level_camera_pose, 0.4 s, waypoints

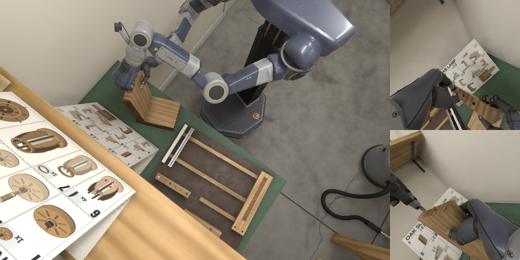R -249 990 438, -22 24 -95, -97 0 23, 22, tips 16 27 124, 21 64 126, 4 64 125, -12 64 122, -27 64 109. L -254 884 398, 0 100 0, 72 0 69, 0, tips 16 -38 125, 16 -57 127, 7 -44 68, -10 -41 60, -22 -40 55. Base. Camera 2103, 0 97 24, 100 0 0
R438748360478524405403500523022t500500500i500500500m500500500r500500500l500500500 L436721350500600500572500569000t500500500i500500500m500500500r500500500l500500500 B500500500

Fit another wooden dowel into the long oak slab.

R438748360478524405403500523007t502529490i498484495m499494498r501494498l500498500 L436722350t500494498i501506498m500500501l501501500
